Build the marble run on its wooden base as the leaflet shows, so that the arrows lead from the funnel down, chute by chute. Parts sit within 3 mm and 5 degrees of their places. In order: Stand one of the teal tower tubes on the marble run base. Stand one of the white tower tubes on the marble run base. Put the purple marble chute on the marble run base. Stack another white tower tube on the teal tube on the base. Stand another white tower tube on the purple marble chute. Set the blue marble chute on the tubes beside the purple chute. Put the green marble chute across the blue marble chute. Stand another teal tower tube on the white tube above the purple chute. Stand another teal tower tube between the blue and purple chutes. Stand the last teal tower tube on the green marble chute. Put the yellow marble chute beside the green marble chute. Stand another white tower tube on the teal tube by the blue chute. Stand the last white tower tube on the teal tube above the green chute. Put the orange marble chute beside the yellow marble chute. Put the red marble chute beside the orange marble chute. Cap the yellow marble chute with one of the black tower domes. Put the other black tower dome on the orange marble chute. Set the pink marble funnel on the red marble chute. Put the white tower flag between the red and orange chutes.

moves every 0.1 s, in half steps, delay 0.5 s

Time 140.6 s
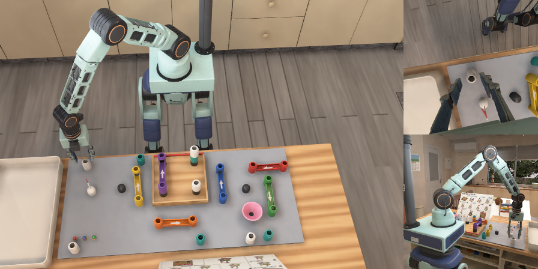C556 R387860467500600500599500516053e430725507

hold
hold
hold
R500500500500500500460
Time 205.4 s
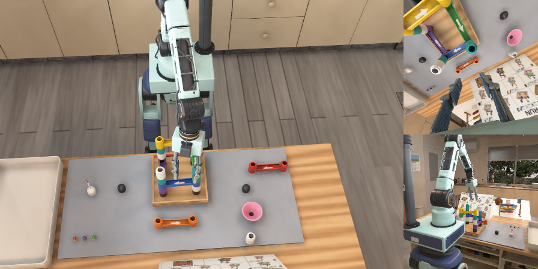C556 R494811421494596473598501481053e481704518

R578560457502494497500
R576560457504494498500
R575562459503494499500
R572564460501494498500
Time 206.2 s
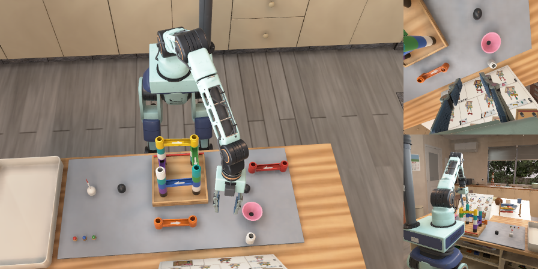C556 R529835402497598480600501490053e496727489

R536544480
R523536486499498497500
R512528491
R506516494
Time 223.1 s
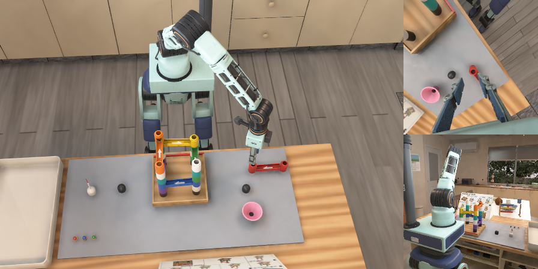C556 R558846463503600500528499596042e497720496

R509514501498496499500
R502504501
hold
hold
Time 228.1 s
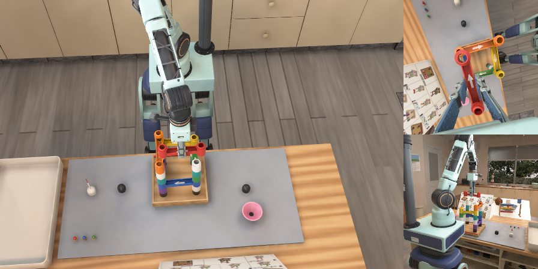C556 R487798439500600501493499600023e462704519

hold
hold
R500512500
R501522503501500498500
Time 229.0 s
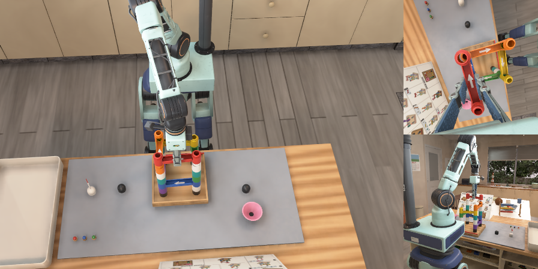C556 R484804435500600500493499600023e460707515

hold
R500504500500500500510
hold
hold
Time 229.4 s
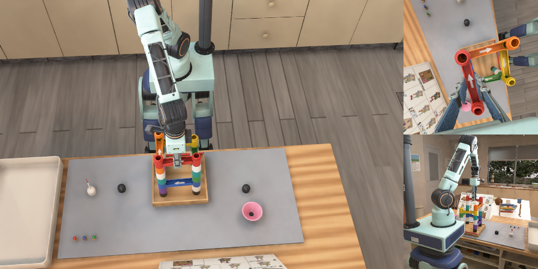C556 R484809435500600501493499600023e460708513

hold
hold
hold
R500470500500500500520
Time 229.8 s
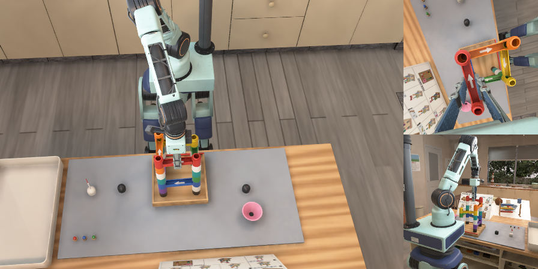C556 R484809435500600501493499600025e460708513

R504440500
R521422504
R545424504
R578448506
R601480508
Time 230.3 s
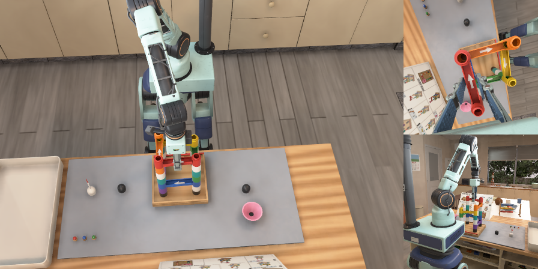C556 R484810435500600501493499600033e460708513

R610510509
R607530509500502500500
R602546509501510498500
R596556508501518498500e527524456
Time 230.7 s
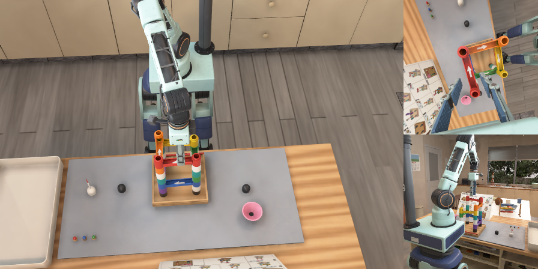C556 R489795436500600501493499600053e463705517

R590568506500524500500
R583576506498526499500
R576582507498528499500
R567588506498528499500
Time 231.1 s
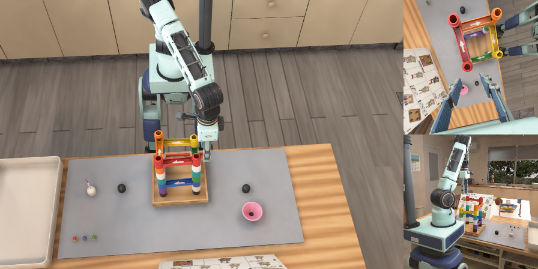C556 R511795438500600501493499600053e470706512

R558596505498528499500
R551600505498530499500
R542604505498530499500
R534606502498528499500
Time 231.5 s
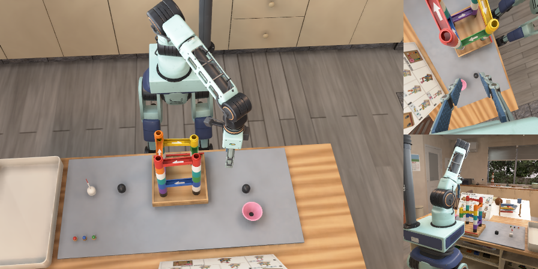C556 R531809440499600501510499600053e478712503

R525600501498524499500
R516590501498520499500
R509572501498516499500
R503554502498512499500
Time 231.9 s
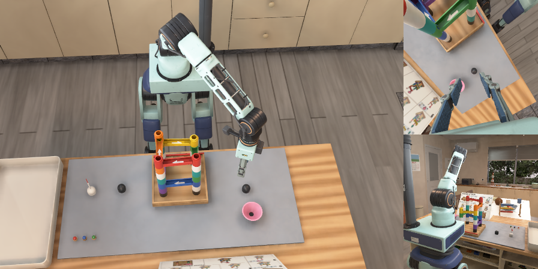C556 R544830441499600501531499595053e487720494

R500542500
R500530500500502500500
R500516500
hold
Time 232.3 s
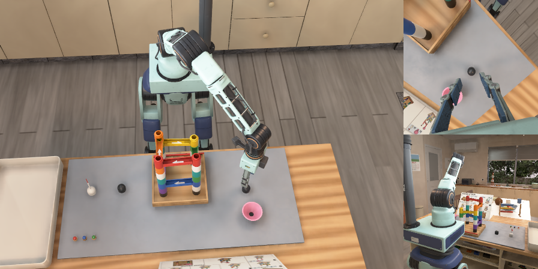C556 R550852442499600501549500587053e496730487

hold
hold
hold
R500522500e496514488
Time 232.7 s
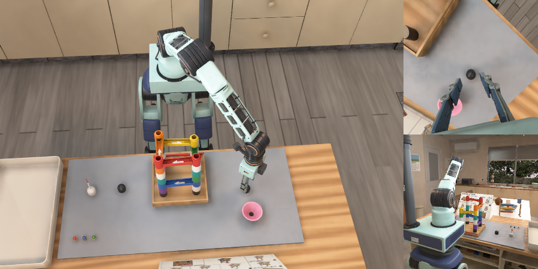C556 R551861442499600500554500584053e499735484

R500544500e502528482
R498552499501500498500e508528484
R500540500e509522489
R500522500e504512493
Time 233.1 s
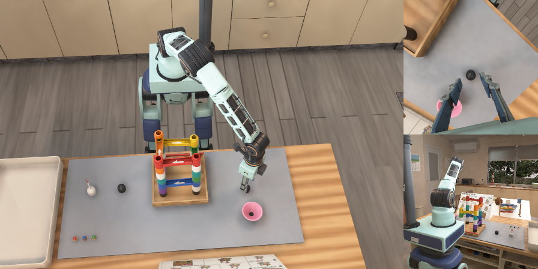C556 R551862442499600500554500584053e500735484

Re501504498
hold
hold
hold
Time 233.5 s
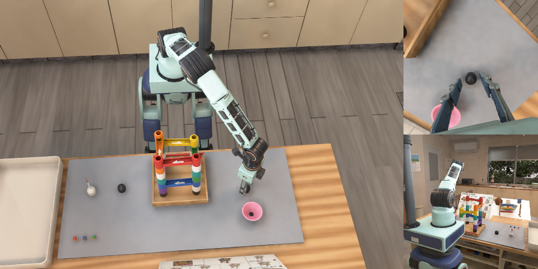C556 R550871442500600501554499584053e500739481

R500500500500500500460
R500500500500500500460
R500500500500500500460
R500500500500500500460
R500500500500500500468
hold
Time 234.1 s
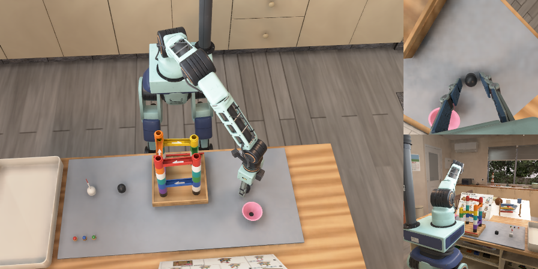C556 R551872442500600501554499584053e501741480

R500486500
R497462501
R491436504
R482418510
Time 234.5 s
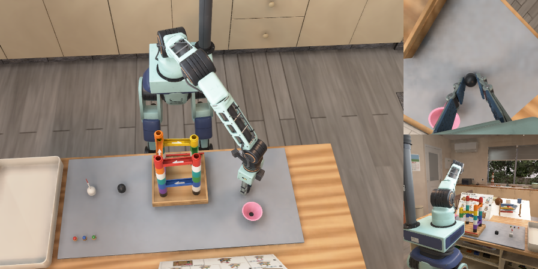C556 R551872442500600501554499584032e501741480

R471410517
R459410521
R451414526
R446418530
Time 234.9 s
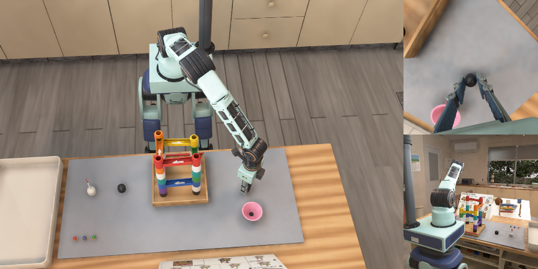C556 R550869442500600501554500584031e500739481

R442420533
R438422532
R432426534
R431428535
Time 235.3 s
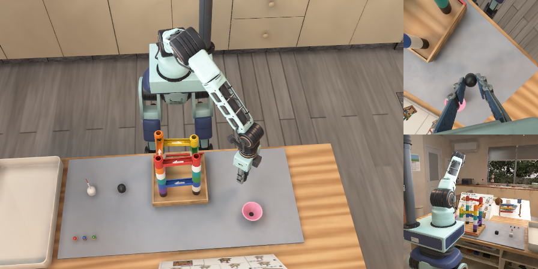C556 R544850445500600500554500584031e492725490

R429432539
R427436539
R425444538
R425454538
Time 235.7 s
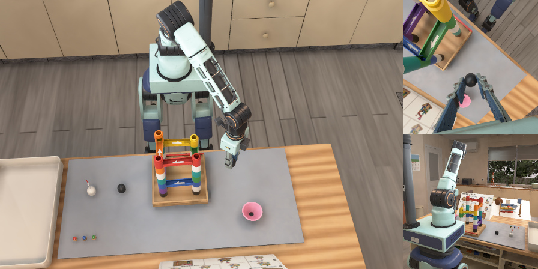C556 R532832452500600500554500584031e482712504

R430468537
R442486530
R459504521
R477520511
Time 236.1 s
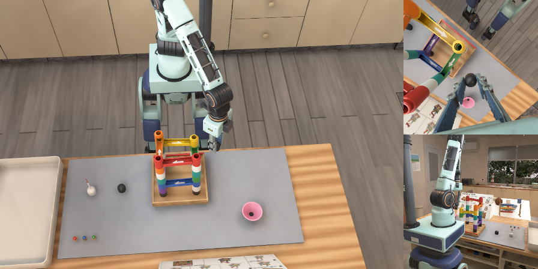C556 R516817460501600500554500584031e476702523

R491520504
R497512501
R500502500499500502500
R500500500
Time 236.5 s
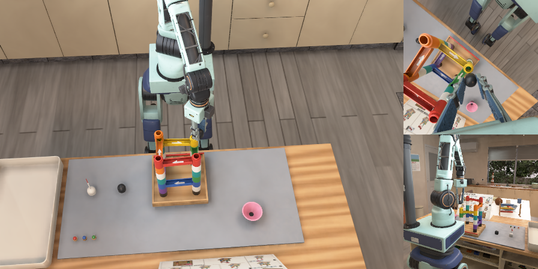C556 R502810467501600500554499584031e476697539

hold
hold
R499510502
R499520502
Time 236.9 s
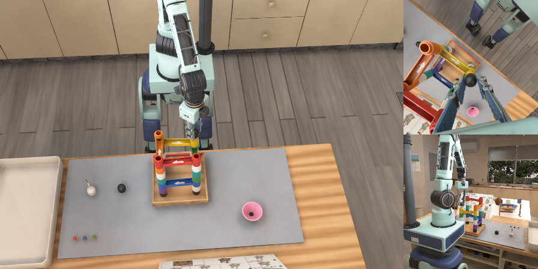C556 R498813469500600501554499584031e476697539

R499524502
R500520500
R500514500
R500510500
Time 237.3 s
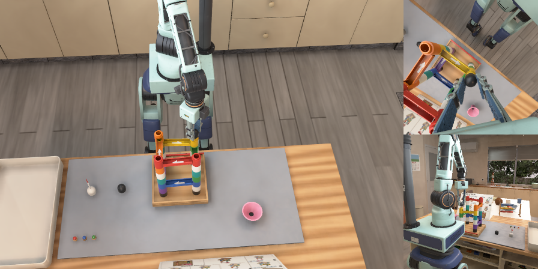C556 R498814469500600501554500584031e476697540

hold
hold
R500502500500500500512
hold
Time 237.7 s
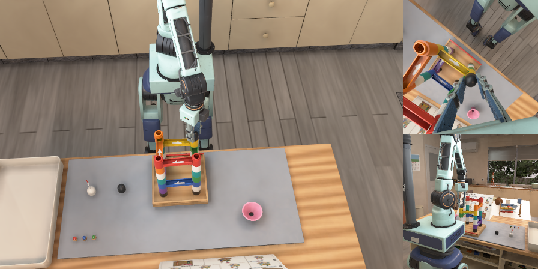C556 R498818469500600501554499584031e475698537

hold
hold
hold
hold
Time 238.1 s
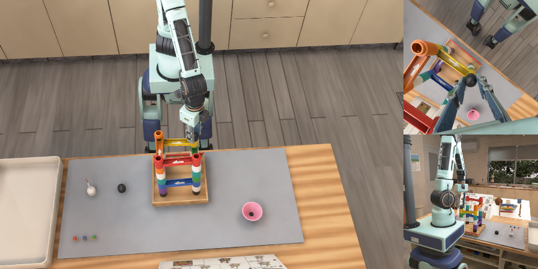C556 R498819469500600501554500584031e475698536

R500472500
R497444498500500500509
R473434490500504500500
R446438481502506501500
R422450471502508501500
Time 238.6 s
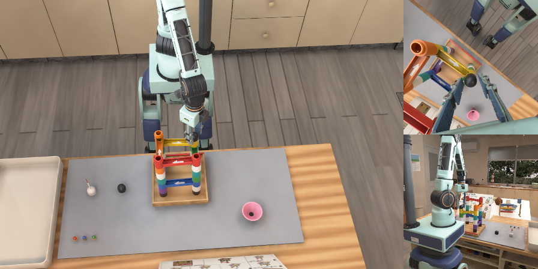C556 R498819469500600501554500584044e475698536

R406464466500510500500
R398480463500512500500
R396490462499512502500
R398504463501512503500
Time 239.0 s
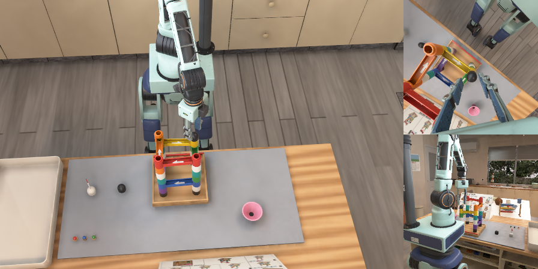C556 R496810468500600500555500584050e477697542

R398514463501512503500
R401526463499512502500e453514455
R404538465499512502500
R412552467499512502500
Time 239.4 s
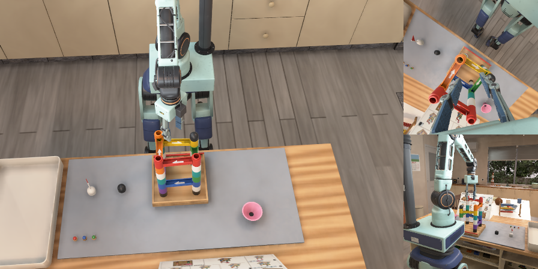C556 R477801461500600501561499580053e474697541

R418564469499512502500
R430574473497512501500
R438584478497512501500
R450592481499512502500
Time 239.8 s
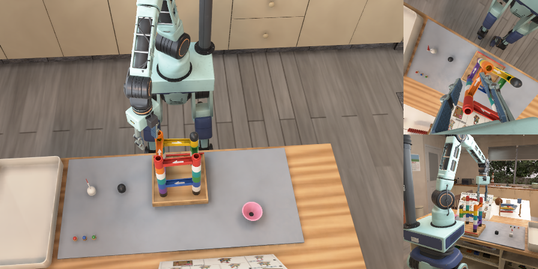C556 R455804453500600501568499574053e466699532

R459598482499512502500
R471602487497510501500
R477602491497510501500
R487594494499508502500
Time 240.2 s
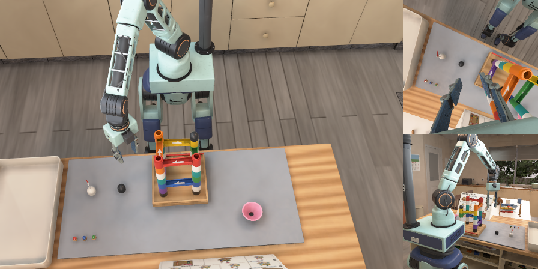C556 R438817446500600501574499567053e455705520

R493582496499508502500
R498562496
R498546499497504501500
R500534500
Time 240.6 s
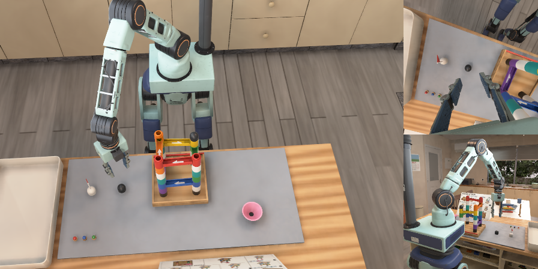C556 R428838442500600501579499561053e446715509

R502528501
R503516499
hold
hold
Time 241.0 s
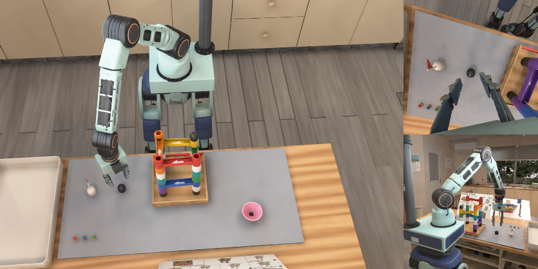C556 R426856441500600501583499556053e441723500

hold
hold
R500522500
R503544499
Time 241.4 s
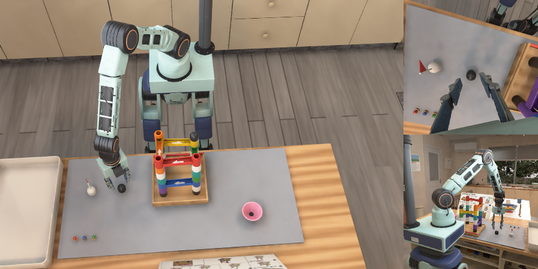C556 R426862441500600500583500555053e440726497

R503550499
R500540500
R500522500
hold
R500500500
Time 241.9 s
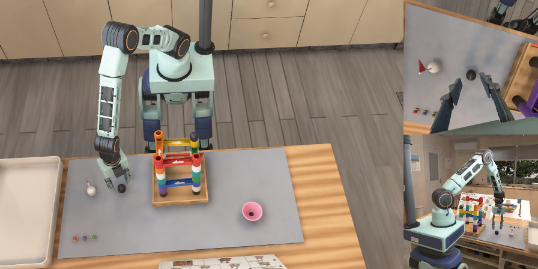C556 R426864441500600500583500555053e440727496

hold
hold
R500500500502500501460
R500500500502500501460
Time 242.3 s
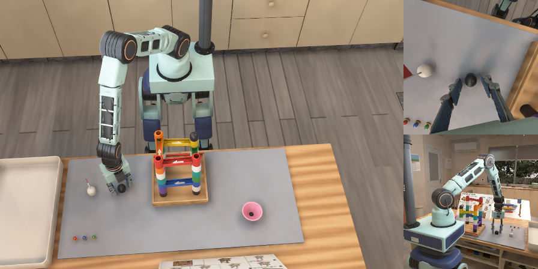C556 R426872441500600500583500555053e439732492

R500500500500500500460
R500500500500500500460
R500500500500500500468
hold
hold
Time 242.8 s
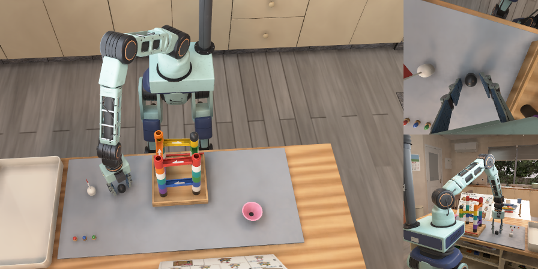C556 R426872441499600501583500555049e439732492

hold
R502484501
R502458501
R502430501
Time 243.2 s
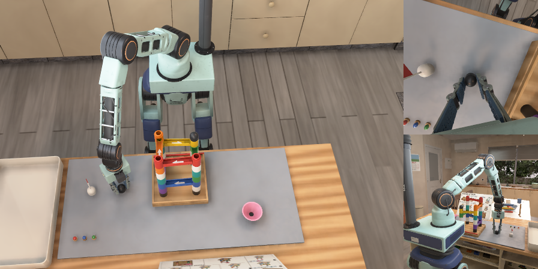C556 R426872441499600501583500555032e439732492

R503410502
R509400505
R514396508
R519396512
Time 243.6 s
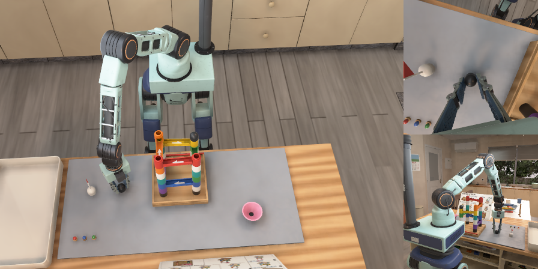C556 R426870441499600501583500555031e439732493

R526398516
R532402520
R537404523
R544408527
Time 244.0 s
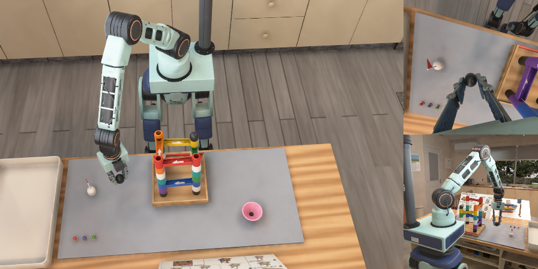C556 R428850442499600500583501555031e443721502

R553414532
R560420537
R568428542
R574438543501500498500
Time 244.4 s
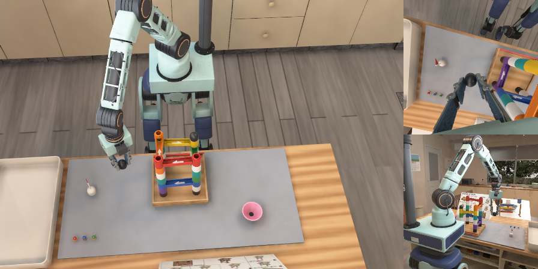C556 R434828446499600500583501555031e451709514

R578452545
R572472544
R560490537
R544504527
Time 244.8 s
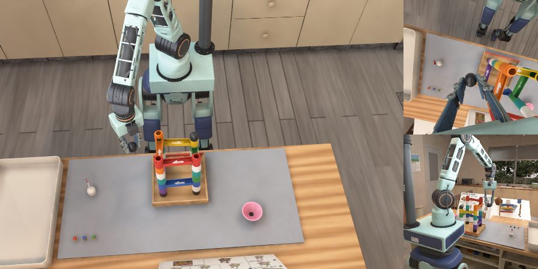C556 R445809453499600500583501555031e462701528

R527516517
R514518508
R505512503
hold
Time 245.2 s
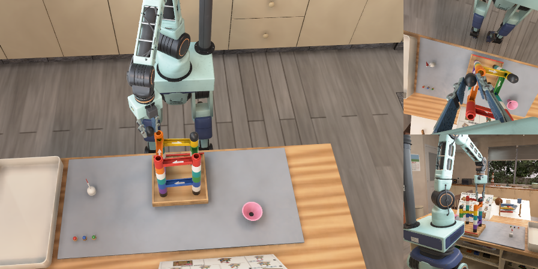C556 R461801463499600500583501555031e473697542

hold
hold
hold
R503510499
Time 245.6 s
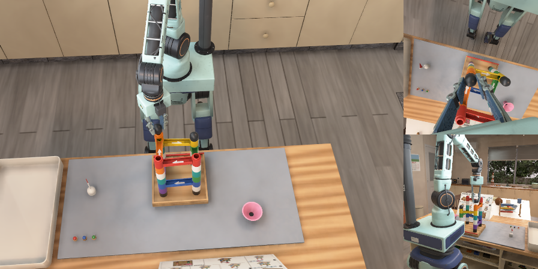C556 R466803467500600501583500555031e475696545

R503520499
R502524501499500502500
R502520501
R502514501
R502510501
R502506501
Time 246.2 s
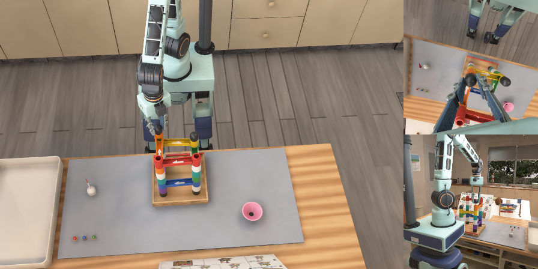C556 R466804466500600500583500555031e475696545

hold
hold
R500502500501500498512
hold
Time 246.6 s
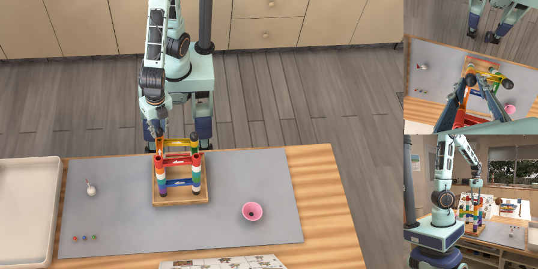C556 R467809467499600500583501555031e474697543

R500502500500500500500
hold
hold
hold
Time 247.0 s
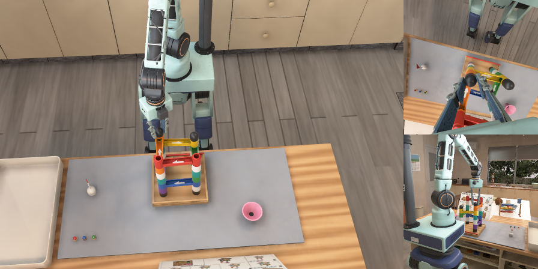C556 R467809467499600500583501555031e474697543

R500472500
R504444498500500500540
R526436481500500500540
R550446460500500500540
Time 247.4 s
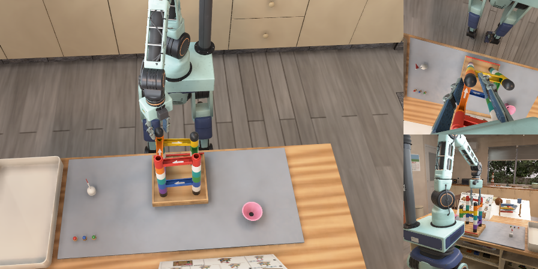C556 R467809467499600500583501555044e474697543

R569462441500500500540
R579476433501500498532
R582488428
R582496428500500500500e481520420
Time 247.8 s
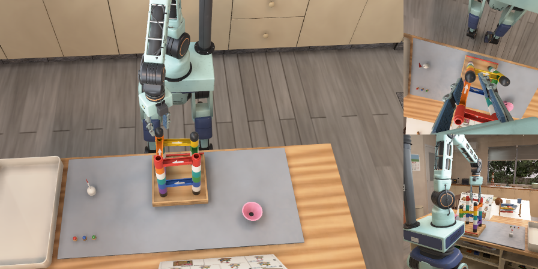C556 R468802466499600500583501555048e475696546

R583502429
R583506429
R584514432
R585520435
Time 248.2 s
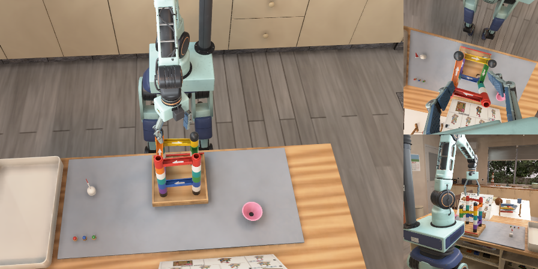C556 R483794454499600501583500555099e474697538

R585528437
R584534439
R582544447
R581550452
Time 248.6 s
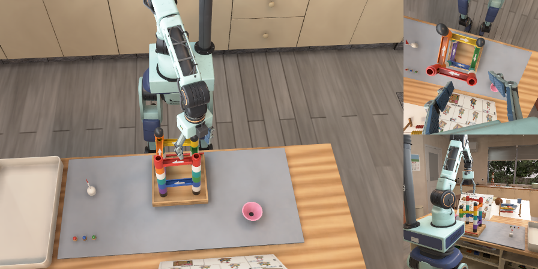C556 R501794438499600501583501555098e472703520

R580558458
R579566464
R573576472
R566582477
